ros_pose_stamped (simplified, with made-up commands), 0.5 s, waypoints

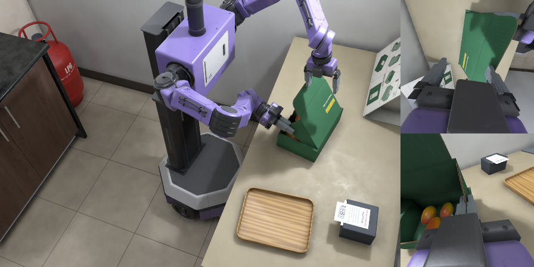R 497 -60 931, 96 -7 -27, -7 -100 -2, 6. L 550 53 1097, 18 -1 -98, -98 5 -18, 94. Base. Camera 786 -1059 2251, -36 49 -79, 86 51 -7
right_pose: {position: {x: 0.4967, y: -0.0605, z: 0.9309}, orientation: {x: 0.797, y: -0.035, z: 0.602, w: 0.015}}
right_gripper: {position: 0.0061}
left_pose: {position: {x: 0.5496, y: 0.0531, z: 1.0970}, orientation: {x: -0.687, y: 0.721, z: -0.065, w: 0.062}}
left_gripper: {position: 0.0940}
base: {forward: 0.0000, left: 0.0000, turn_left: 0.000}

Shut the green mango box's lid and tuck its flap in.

right_pose: {position: {x: 0.4969, y: -0.0599, z: 0.9298}, orientation: {x: 0.803, y: -0.035, z: 0.595, w: 0.016}}
right_gripper: {position: 0.0008}
left_pose: {position: {x: 0.5293, y: 0.0568, z: 1.0782}, orientation: {x: -0.695, y: 0.713, z: -0.069, w: 0.062}}
base: {forward: 0.0002, left: 0.0000, turn_left: 0.000}
